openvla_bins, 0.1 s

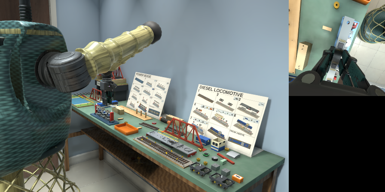R -258 43 1604, -2 98 22, -78 12 -61, 23. Base. Camera 529, 3 -97 -22

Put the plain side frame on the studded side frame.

126 131 125 128 128 128 30 128 128 128
